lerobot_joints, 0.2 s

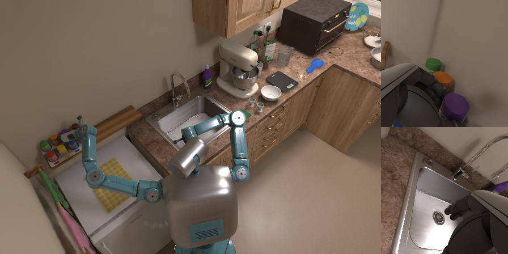R joints 137 14 -82 117 -90 98 -78, 410 3 1074, 0 0 -100, 100 0 0, 96, tips 15 -12 123, 21 106 124, 4 106 125. L joints -19 111 47 76 45 -81 136, 559 707 1178, 74 39 -54, 47 -88 0, 34, tips 16 -21 125, 21 -71 125, 5 -70 125. Torso joints 191. Base. Camera -638 98 2399, 65 -8 -75, -19 -98 -6
{"right_j1.pos": 137.0, "right_j2.pos": 14.4, "right_j3.pos": -81.9, "right_j4.pos": 116.8, "right_j5.pos": -89.9, "right_j6.pos": 98.0, "right_j7.pos": -77.9, "right_grip.pos": 100, "right_thumb_x.pos": 15.0, "right_thumb_y.pos": -12.0, "right_thumb_z.pos": 123.1, "right_index_x.pos": 21.2, "right_index_y.pos": 105.6, "right_index_z.pos": 124.3, "right_middle_x.pos": 4.0, "right_middle_y.pos": 106.3, "right_middle_z.pos": 125.3, "left_j1.pos": -18.8, "left_j2.pos": 111.2, "left_j3.pos": 47.2, "left_j4.pos": 75.6, "left_j5.pos": 45.0, "left_j6.pos": -81.1, "left_j7.pos": 135.6, "left_grip.pos": 36, "left_thumb_x.pos": 16.1, "left_thumb_y.pos": -21.4, "left_thumb_z.pos": 124.5, "left_index_x.pos": 20.9, "left_index_y.pos": -71.4, "left_index_z.pos": 125.1, "left_middle_x.pos": 4.7, "left_middle_y.pos": -69.7, "left_middle_z.pos": 124.6, "t1.pos": 190.9, "forward.pos": 0.0, "left.pos": 0.0, "turn_left.pos": 0.0}

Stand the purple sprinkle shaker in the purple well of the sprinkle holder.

{"right_j1.pos": 137.0, "right_j2.pos": 14.4, "right_j3.pos": -81.9, "right_j4.pos": 116.8, "right_j5.pos": -89.9, "right_j6.pos": 98.0, "right_j7.pos": -77.9, "right_grip.pos": 100, "right_thumb_x.pos": 15.0, "right_thumb_y.pos": -12.0, "right_thumb_z.pos": 123.1, "right_index_x.pos": 21.2, "right_index_y.pos": 105.6, "right_index_z.pos": 124.3, "right_middle_x.pos": 4.0, "right_middle_y.pos": 106.3, "right_middle_z.pos": 125.3, "left_j1.pos": -18.9, "left_j2.pos": 111.4, "left_j3.pos": 47.2, "left_j4.pos": 75.3, "left_j5.pos": 45.2, "left_j6.pos": -81.0, "left_j7.pos": 135.6, "left_grip.pos": 20, "left_thumb_x.pos": 16.1, "left_thumb_y.pos": -28.9, "left_thumb_z.pos": 123.5, "left_index_x.pos": 20.9, "left_index_y.pos": -67.4, "left_index_z.pos": 124.6, "left_middle_x.pos": 4.7, "left_middle_y.pos": -67.7, "left_middle_z.pos": 124.6, "t1.pos": 190.9, "forward.pos": 0.0, "left.pos": -0.1, "turn_left.pos": 0.0}
